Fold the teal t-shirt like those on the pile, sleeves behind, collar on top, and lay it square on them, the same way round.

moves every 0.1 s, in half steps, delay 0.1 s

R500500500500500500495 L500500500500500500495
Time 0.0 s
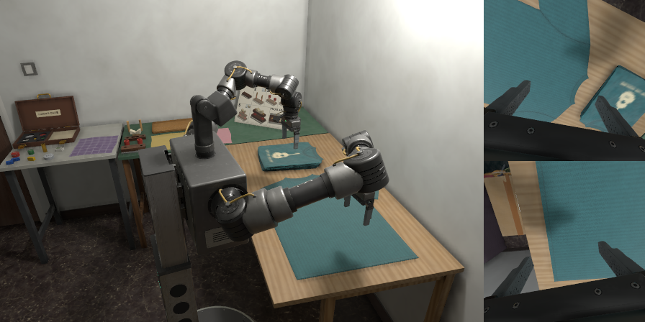C528 R599710525500600500465500594110e582628468 L550692643500600500465500594110e490612653

R493504497500496500500 L493508497500504500500
R480510491500492500489e495486491 L482520490500510500489
R470516489500486500500e495486485 L473530486500516500500
R462518486500484500495e498494484 L468534484500520500495
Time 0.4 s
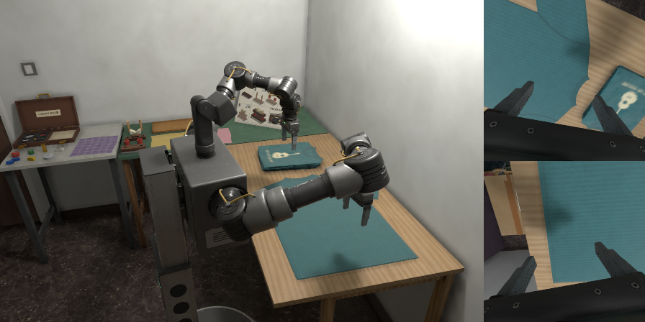C528 R597711524500600500462500592099e582627467 L548695642500600500469500595099e489612654

R461520486500482500500 L466538483500522500500
R461522484500480500494 L465542481500524500494
R459524483500478500500 L463544480500526500500
R458526482500478500495 L461546479500528500495
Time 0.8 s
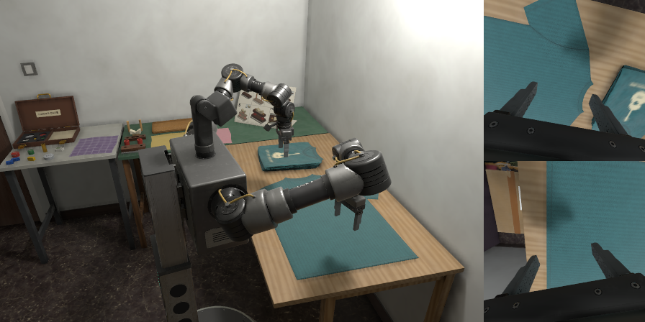C528 R588716521500600500448500585088e582628463 L540704638500600500487500599088e485617659

R455526483500476500500 L458548480500530500500
R453528482499474502495 L457550479500530500495
R454530481499474502500 L457550478498532499500e492522514
R454530481500472500494 L457552478499532502494e496524516
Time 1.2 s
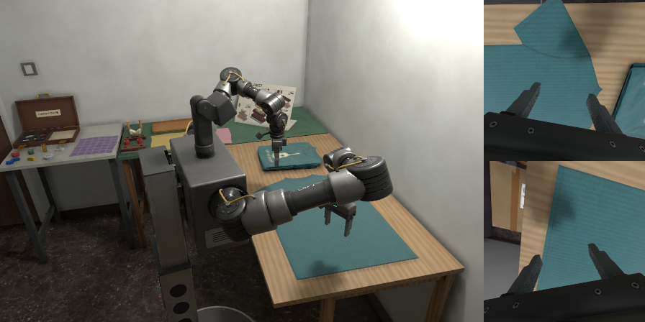C528 R579722517500600500434500575078e583631460 L532714634500600500509500600078e483622663

R454532481500472500500 L457552478499534502500e497534518
R455532483500470500495 L457550479500536500495e497536518
R457532484499470502500 L457550479500536500500e499542519
R457532484500470500494 L458550480500536500494e500548520
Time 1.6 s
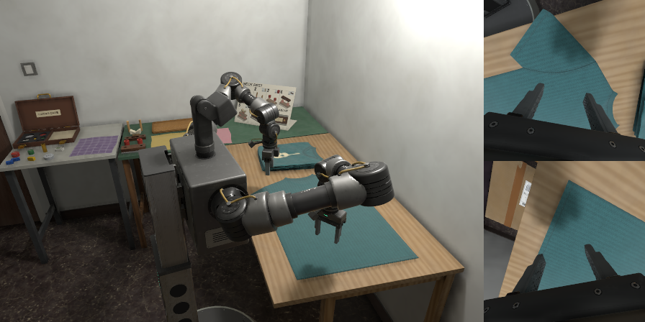C528 R570728513500600500420500559067e584634460 L523725629500600500533500594067e482629666

R457534484500470500500 L460550481500538500500
R461532486502468501495 L462546482500538500495
R464532487501468503500e505520509 L462544482500536500500
R467534486500470500495 L462544482500536500495
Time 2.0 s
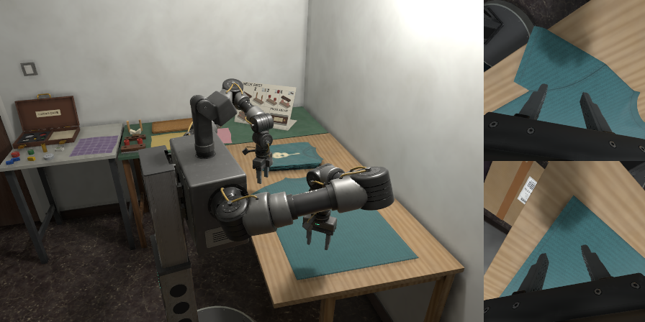C528 R563734511500600500410500543056e585638461 L516733626500600500554500584056e483636668

R469532487500470500500 L466542483499536502500
R470532489500470500494 L469540487497536501494
R474530489500472500500 L473536486498536499500
R476530490500472500497 L473534486500534500497
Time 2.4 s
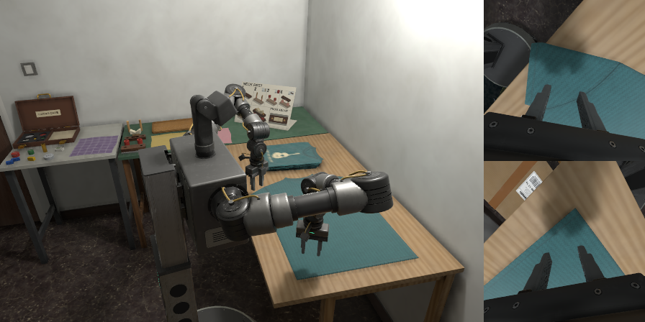C528 R556742508500600500402500520045e587644464 L509743622500600500576500565045e485644670

R480528491500472500500 L474532489500532500500
R482528492500474500500 L476530490500532500500
R485526494500476500500 L480528491500530500500
R485526494500476500500 L481526494500528500500
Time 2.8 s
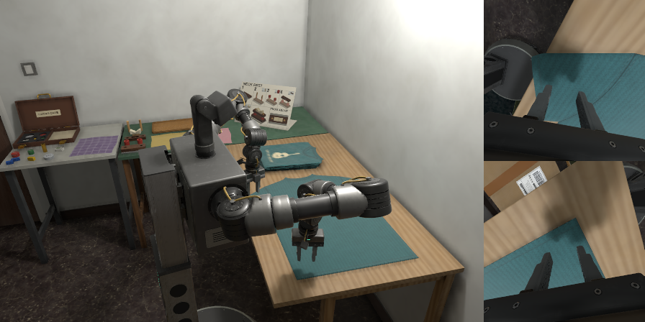C528 R552747507500600500400500504042e588649466 L504748620500600500587500549042e486649670

R489524495500478500500 L483522495500526500500
R491522496500480500500 L485520494500524500500
R493520497500482500500 L487518495500522500500
R494520498500482500500 L489516495500520500500e497530503
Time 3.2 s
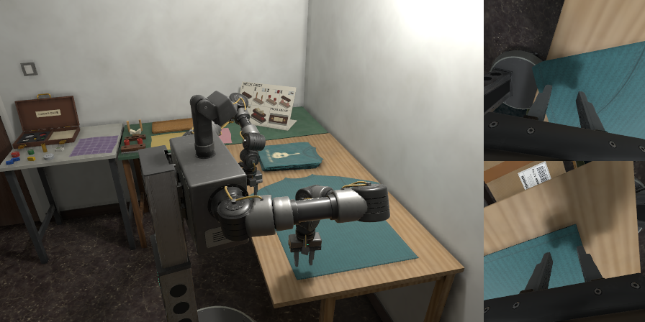C528 R550752506500600500401500487042e588655467 L501753619500600500595500531042e487655670

R496518498500486500500 L490512498500518500500
R496516498500490500500 L490512498500512500500
R498514499500494500500 L494510500500508500500
R500514500 L494510498
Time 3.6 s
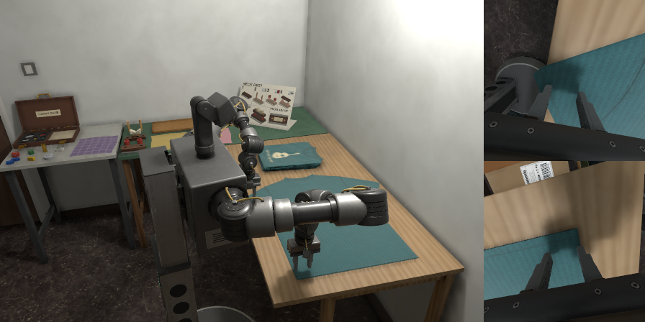C528 R549755505500600500402500480042e588658468 L499756619500600500598500522042e486658671

R500510500
L498502499
hold
hold
hold
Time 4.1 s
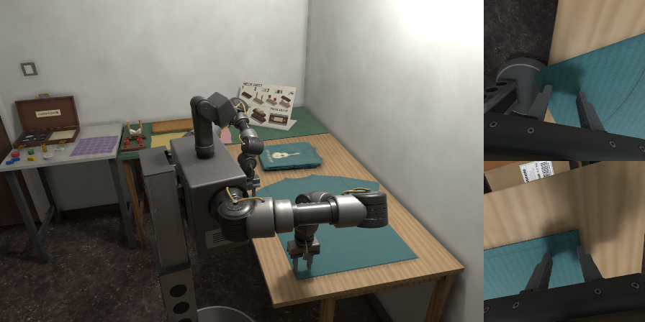C528 R549757505500600500402500479042e588660468 L499757619500600500598500521042e486660671

R501502498 L500504500
R501506498 L500508500
R499510497 L500510500
R498512499 L501510498
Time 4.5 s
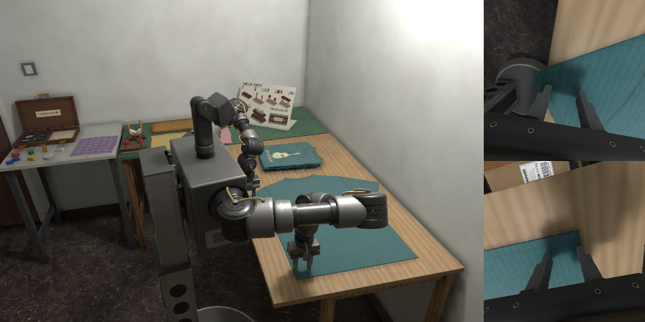C528 R549758505500600500402500479042e588661468 L499758619500600500598500521042e486661671

R500512500e502504505 L501512498
R501512498 L500512500
R499510497 L500512500
R498510499 L500510500
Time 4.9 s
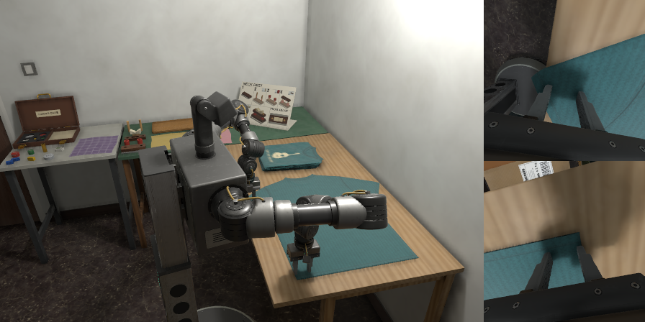C528 R549760505500600500402500479042e588663468 L499761619500600500598500521042e486663671

hold
hold
R503504499500500500493 L504504502500500500493
R504504500500500500490 L506504502500500500490
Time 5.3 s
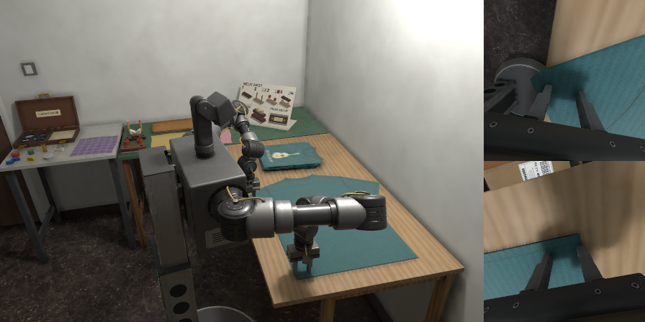C528 R549761505500600500402501479041e588663468 L499761619500600500598500521042e486663671

R506504500 L508504501
R506504502499500502493 L506504500500500500493
R506504500 L506504500
R506504500499500502496 L506504502500500500496
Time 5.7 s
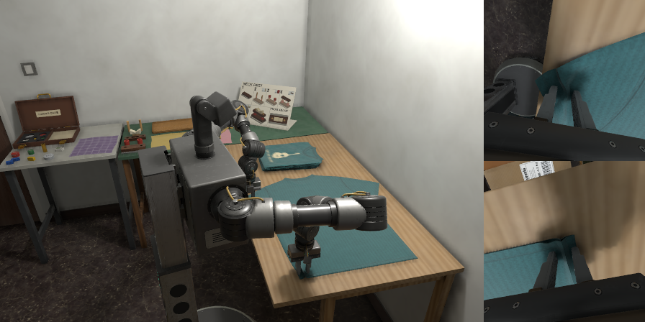C528 R550761505500600500402500479025e588663467 L500761619500600500598500521025e487663671

R508504501 L507504503
R508504501500500500495 L507504503500500500494
L508504501
R506504502500500500495 L508504501500500500496
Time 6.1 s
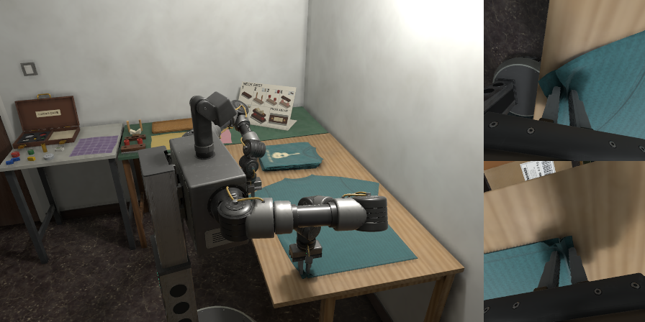C528 R551761505500600500402500479016e588663466 L501761619500600500598500521016e487663671

R508504501 L510504502
R508504501500500500494 L509504504500500500494
R508504501500500500494 L509504504500500500494
R508504501 L507504503
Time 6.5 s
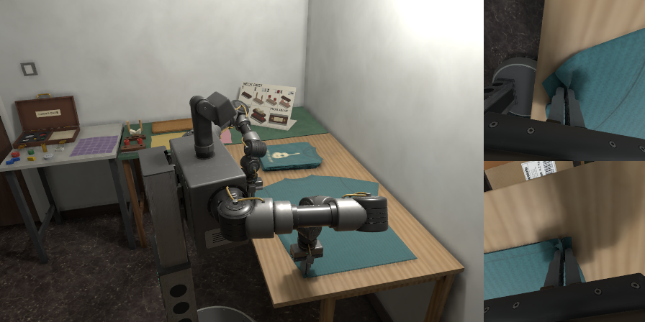C528 R553761505500600501402501479005e588662466 L502761619500600500598500521005e487663671

hold
L506504500
R504504502500500500490
hold
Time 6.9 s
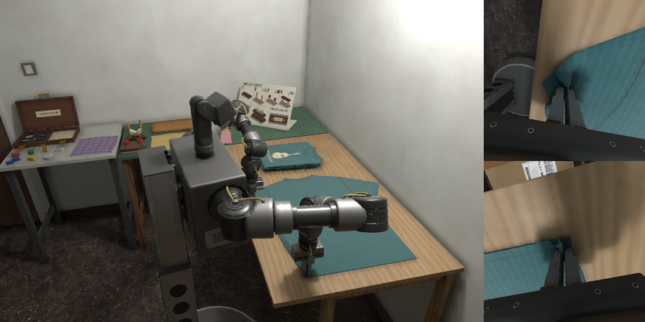C528 R553761506500600500402500479004e588662465 L503761619500600500598500521005e487663670

hold
hold
R502496501499500502500 L502490501
R502490501498500504500 L504476502
R503486499498500506500 L506466502499500502500
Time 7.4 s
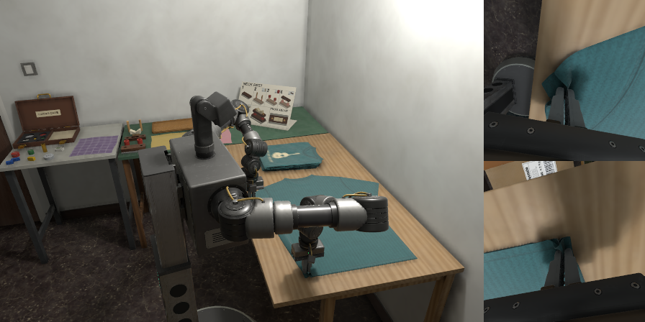C528 R554760506499600500402499479004e588662465 L503759620500600500598500521005e487661671

R503484499 L506464500
R503484499500500504500 L510464502
R504484502500500506500 L514462504501500503500
R507484503499500508500 L520460504
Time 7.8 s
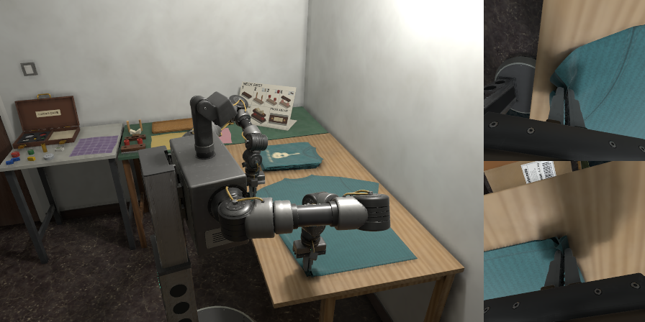C528 R554757506496600500402496479004e588659464 L505752620499600500598501521005e486657671

R510482502 L524458504499500502500e502458494
R513482501498500506500 L532458507499500502500
R512482503499500508500 L538458507499500502500
R514484504499500508500 L546460509
